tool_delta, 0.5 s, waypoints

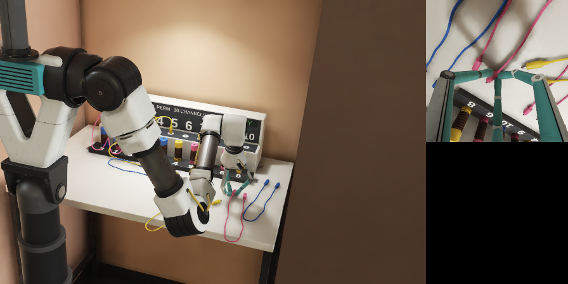R 131 846 1386, 7 97 25, -99 3 14, 5, tips 0 -14 197, 4 5 196, -4 4 197. Base. Camera 864, 3 43 90, 100 -8 0

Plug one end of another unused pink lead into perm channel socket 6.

R496500484500500500508t500518495i483487492m520486490 B500500500
